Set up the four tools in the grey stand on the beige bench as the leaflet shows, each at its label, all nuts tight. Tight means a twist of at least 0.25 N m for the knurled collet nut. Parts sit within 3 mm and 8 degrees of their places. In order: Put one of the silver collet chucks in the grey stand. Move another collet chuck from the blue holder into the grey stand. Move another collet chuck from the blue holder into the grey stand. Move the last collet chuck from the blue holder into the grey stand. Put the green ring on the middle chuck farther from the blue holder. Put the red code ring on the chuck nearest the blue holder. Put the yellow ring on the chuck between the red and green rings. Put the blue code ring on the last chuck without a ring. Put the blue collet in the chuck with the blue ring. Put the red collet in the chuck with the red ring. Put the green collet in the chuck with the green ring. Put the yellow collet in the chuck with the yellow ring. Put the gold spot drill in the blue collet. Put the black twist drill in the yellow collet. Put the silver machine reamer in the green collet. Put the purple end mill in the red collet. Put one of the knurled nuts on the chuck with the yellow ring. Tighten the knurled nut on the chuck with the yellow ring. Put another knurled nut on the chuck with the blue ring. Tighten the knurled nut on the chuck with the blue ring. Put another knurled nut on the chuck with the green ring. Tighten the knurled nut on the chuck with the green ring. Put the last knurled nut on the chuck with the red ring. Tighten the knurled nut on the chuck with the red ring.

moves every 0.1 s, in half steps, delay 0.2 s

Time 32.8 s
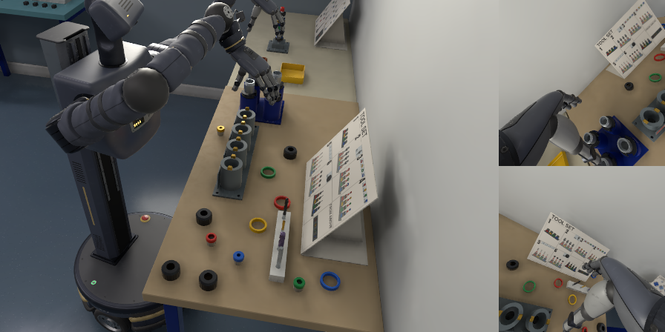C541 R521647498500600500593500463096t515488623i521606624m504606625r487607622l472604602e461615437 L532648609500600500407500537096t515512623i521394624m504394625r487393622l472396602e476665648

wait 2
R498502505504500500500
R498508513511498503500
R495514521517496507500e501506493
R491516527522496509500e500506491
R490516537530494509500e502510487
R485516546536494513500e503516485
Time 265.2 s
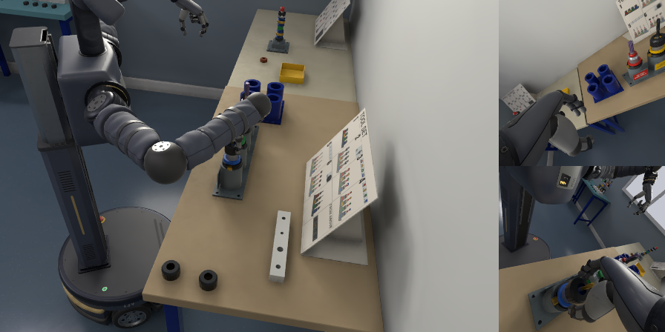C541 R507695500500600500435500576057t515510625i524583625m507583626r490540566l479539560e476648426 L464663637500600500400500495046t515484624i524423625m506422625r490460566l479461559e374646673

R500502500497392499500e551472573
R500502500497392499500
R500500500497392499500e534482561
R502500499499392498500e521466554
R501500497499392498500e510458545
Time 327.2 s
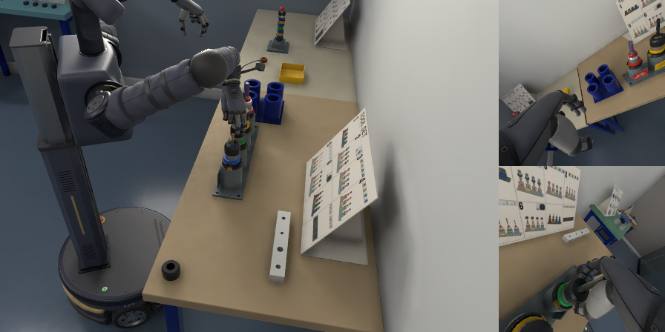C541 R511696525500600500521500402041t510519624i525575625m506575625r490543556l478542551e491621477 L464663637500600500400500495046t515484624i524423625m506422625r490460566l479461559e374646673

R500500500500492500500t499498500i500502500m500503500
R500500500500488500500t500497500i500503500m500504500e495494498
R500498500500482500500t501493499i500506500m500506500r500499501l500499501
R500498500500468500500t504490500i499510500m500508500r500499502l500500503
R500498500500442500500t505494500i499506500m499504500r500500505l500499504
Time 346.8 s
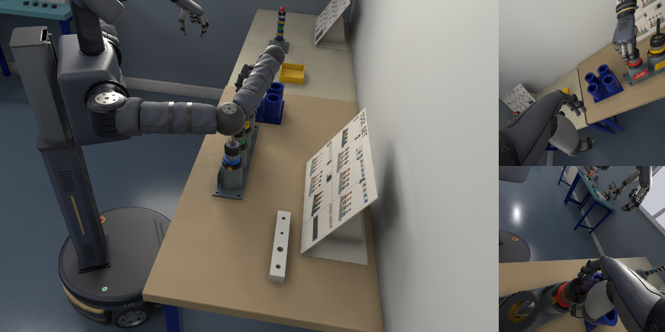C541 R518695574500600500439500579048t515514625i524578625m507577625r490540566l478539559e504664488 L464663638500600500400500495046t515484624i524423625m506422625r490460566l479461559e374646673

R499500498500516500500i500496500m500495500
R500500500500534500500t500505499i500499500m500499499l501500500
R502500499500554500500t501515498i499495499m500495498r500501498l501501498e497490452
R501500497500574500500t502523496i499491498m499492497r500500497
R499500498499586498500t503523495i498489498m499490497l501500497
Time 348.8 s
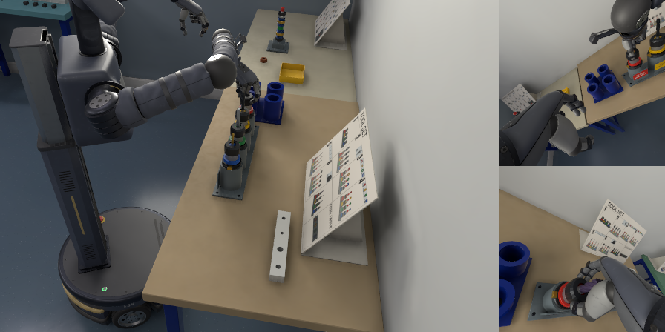C541 R518696574500600501570500429042t515517624i524575625m506574625r490543556l478541551e494637512 L464663638500600500400500495046t515484624i524423625m506422625r490460566l479461559e375646673

R498500501499604503500e460492575
R498498501498596501500e454486571
R499498503498574501500e460494557
R499498503501550502500e471496540
R499496503503524501500
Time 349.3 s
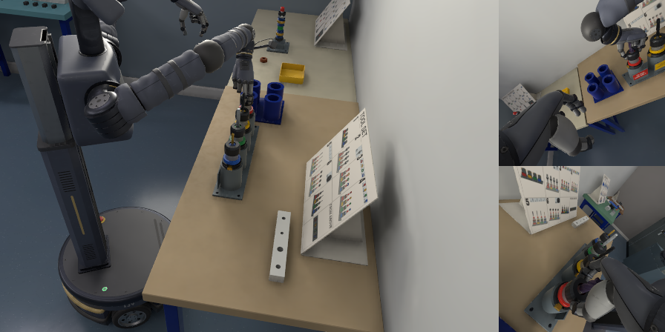C541 R518696573500600499489499401042t515517624i524574625m506574625r490543556l478541551e485636530 L464663638500600500400500495046t515484624i524423625m506422625r490460566l479461559e375646673

L500500500
hold
hold
R499498503500496500500t502514498i499492498m500493498
R499498503500492500500t500502500i500499500m500499500
R499498503501486502500t500499500i500501500m500501500e505500493
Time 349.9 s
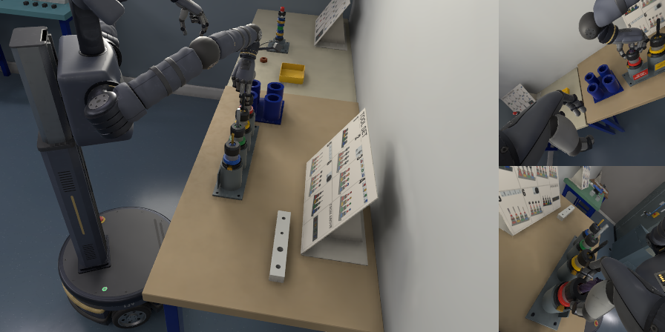C541 R518696574500600500479500402042t515517624i524575625m506574625r490543556l478541551e483636532 L464663637500600500400500495046t515484624i524423625m506422625r490460566l479461559e375646673

R501498502501478502500t500497500i500502500m500502500
R500498500501460502500t500496500i500503500m500503500e515492477
R498500501501442502500t500494500i500506500m500506500r500499501l500499501e524494463
R498500501500422500500t500496500m501506500r500499502e535504446
R500500500500404500500r500498506l500499504e544516432
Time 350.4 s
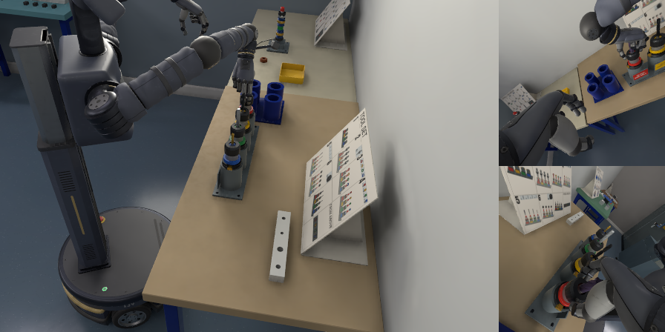C541 R518695574500600500504500400050t515513624i524578626m505578625r490543556l478541551e486634527 L464663638500600500400500495046t515484624i524423625m506422625r490460566l479461559e374646673

R500498500500398500500m501501500r500499504l501499504e531492430
R500498500500398500500r500497504l501499506
R499498498500398500500r500498503
R499500498500398500500r500499503l500500504
R500500500502400499500t500501500r500500502l500500502
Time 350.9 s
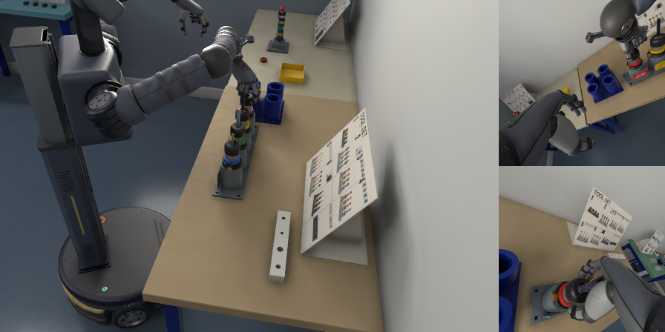C541 R518695574500600500581500442058t515510624i524583626m507583625r490540562l479539557e494632507 L464663638500600500400500495046t515484624i524423625m506422625r490460566l479461559e374646673

R500500500501400502500r500500502e516506406
R499500498501398502500r500500502
R499500498500398500500r500501501e511524409
R501502497500402500500r500501501
R502502499501406502500
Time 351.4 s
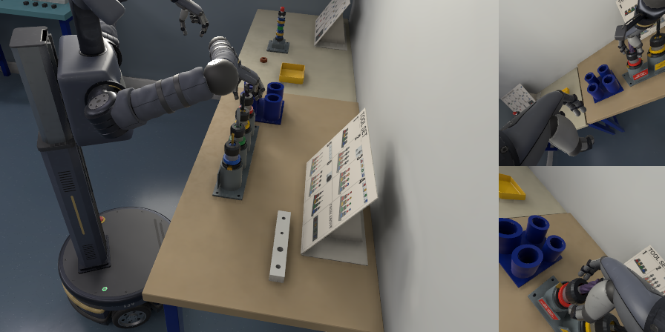C541 R518695574500600499594500534057t515511624i524583626m507583625r490539565l479539559e498635483 L464663638500600500400500495046t515484624i524423625m506422625r490460566l479461559e374646673

R502502499501412502500e505536450
R502502499501416502500
R501500502501418502500
R503500501501418502500e516580501
R503500501501418502500e518602522
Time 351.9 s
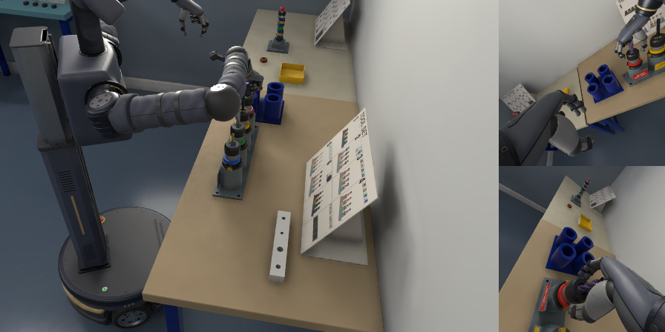C541 R518695574501600499528501596057t515511624i524583626m507583625r490540566l479539559e500646472 L464663638500600500400500495046t515484624i524423625m506422625r490460566l479461559e374646673

R502504499499412503500e514592545
R500504500500404500500
R498502501500414500500
R498500501500436500500
R500498500500464500500
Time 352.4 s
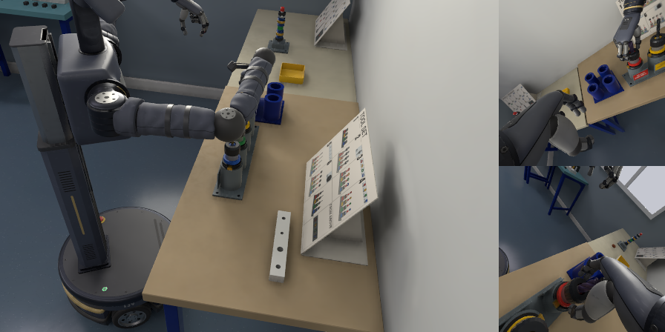C541 R518696574500600500455500589057t515511624i524583626m507583625r490540566l479539559e504664484 L464663637500600500400500495046t515484624i524423625m506422625r490460566l479461559e374645673

R499500498500486500500
hold
hold
R500498500500504500500t500503500i500498500m500497500
R501498502500508500500t500505500i500495500m500495500
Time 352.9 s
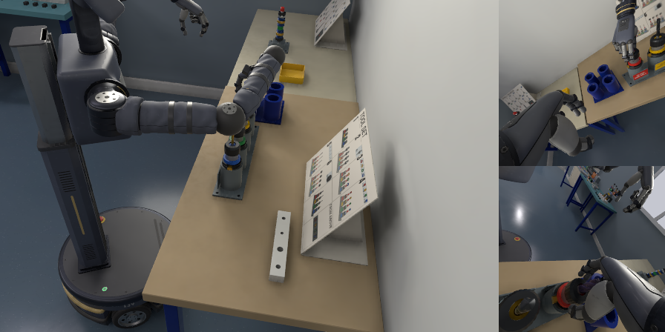C541 R518696574500600500436500576057t515511624i524583626m507583625r490540566l479539559e504665489 L464663637500600500400500495046t515484624i524423625m506422625r490460566l479461559e374645673

R502500499500508500500t500505500m500495500
R502500499499508498500t500505500i500495500m500495500
R500500500500512500500t500499500i500495500m500495500
R498500501500518500500i500495500m500495500
R499500498500534500500t501500500i500499500m500499500
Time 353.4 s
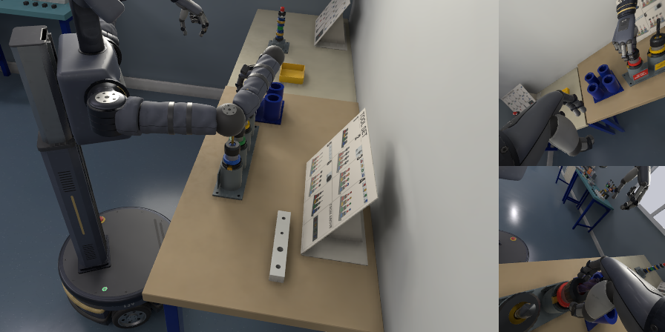C541 R518695574500600500441500581046t515515624i524577626m507576625r490540566l479539559e504665487 L464663637500600500400500495046t515484624i524423625m506422625r490460566l479461559e374645673

R501500497500554500500t501511499i499497499m500497499r500500499l500500499
R501500497500574500500t502521497i499494499m499494498r500500497l500500497e496482445
R500500500500586500500t502525495i499490498m499489496l501500497
R500500500502590499500i499489498m499488496r500500497
R498500501500590500500t501523495i499487498m500486496r500500497l501501498
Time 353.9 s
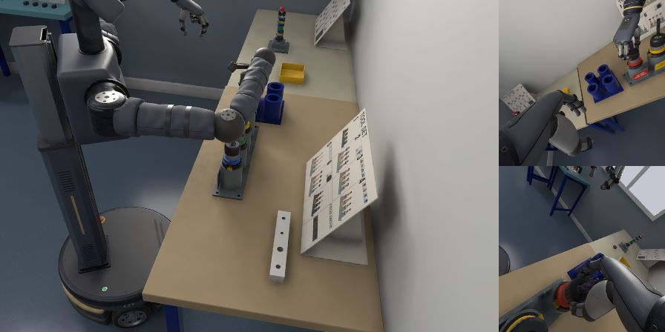C541 R518696574500600499486501599043t515517624i524575625m506576626r491540564l478539558e503661475 L464663637500600500400500495046t515484624i524423625m506422625r490460566l479461559e374645673

R498500501500592500500l501501498e498476496
R500500500500596500500t502523495r500500497l500500498e502488517
R500500500500600500500r499500497l500500498
R500500500500602500500
R498500501500604500500t503523495r500501498l500501498e500468579
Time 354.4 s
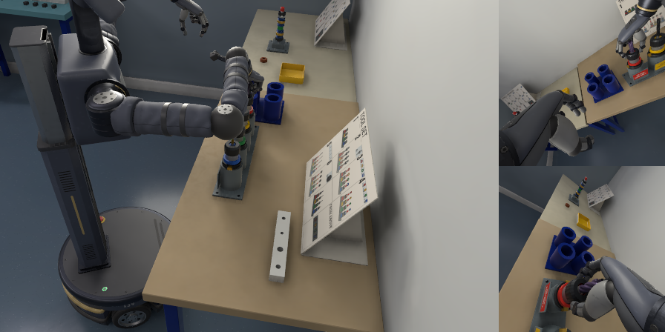C541 R518696574500600500567500574042t514517624i524574626m507575625r491540560l479540554e503655476 L464663638500600500400500495046t515484624i524423625m506422625r490460566l479461559e374645673

R498500501498604501500e496464588
R498500501498604501500e490468598
R498500501498604501500t504524495r499501499l500501499e479450599
R498500501496604502500e465424597
R496500500496604502500e452420599
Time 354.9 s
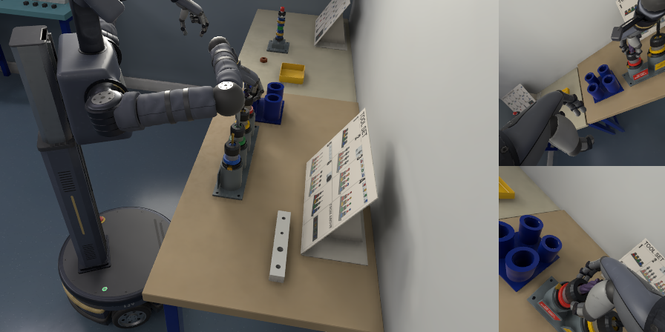C541 R518696574500600501597500478042t514517624i524574626m507575625r490541557l479541552e501646498 L464663637500600500400500495046t515484624i524423625m506422625r490460566l479461559e374645673

R498498501498604501500r500501499e454450594
R498498501498604501500e473512579
R498500501498604501500e477526573
R497500499499604503500e464500573
R496500502499594503500e456488568
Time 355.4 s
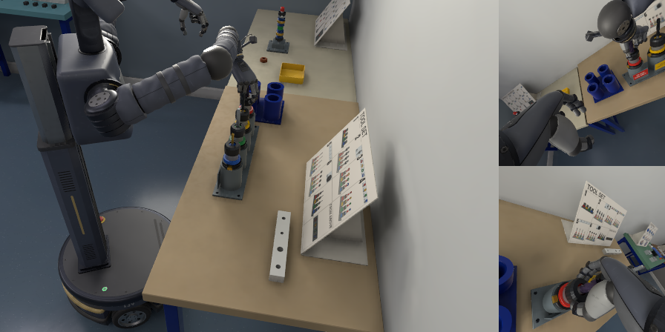C541 R519696574501600500545500411042t514517624i524574626m507575625r490542556l478542551e492638521 L464663638500600500400500495046t515484624i524423625m506422625r490460566l479461559e374645673

R496500502501574502500e465492554
R499498503501548502500e475498533
R499498503501522502500
hold
Rt505524495m499487496r500501499
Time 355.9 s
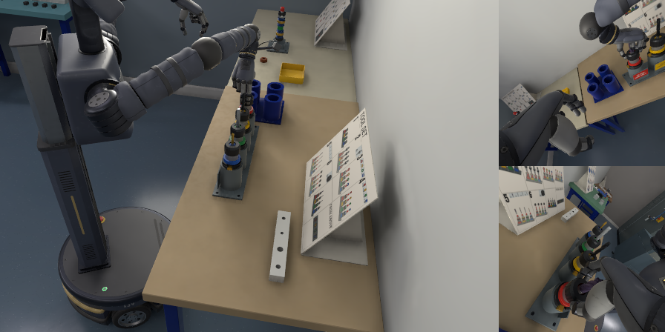C541 R518696574500600500479500402042t514517624i524574626m507575625r490542556l478542551e484636532 L464663637500600500400500495046t515484624i524423625m506422625r490460566l479461559e374645673

hold
R499498503500498500500t502513498i499493499m500493498
R499498503500494500500t499501500i500499500m500499500r500499500
R499500503501488502500t499499500i500501500m501501500
R498500501501484502500t499497500i500502500m500502500e506498490
